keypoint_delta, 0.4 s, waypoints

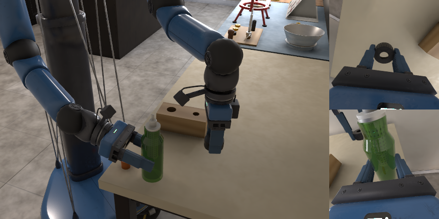R -20 505 580, 91 28 -30, -32 0 -95, 53. L 128 477 608, 1 100 0, 2 0 100, 45. Base. Camera 1427, 1 54 84, 100 -2 0

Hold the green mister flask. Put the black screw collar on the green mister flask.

R500500500496499491502499510 L469417456468500482532500520 B500500500
